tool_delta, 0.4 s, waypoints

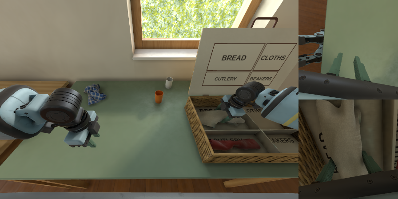R 418 475 348, -1 99 14, 0 14 -99, 66. L -221 401 171, 0 100 0, -1 0 100, 30. Base. Head 0 45. Camera 529, 0 70 71, 100 0 0

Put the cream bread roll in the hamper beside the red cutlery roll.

R500515507500500500498 L500500500 B500500500 E500501
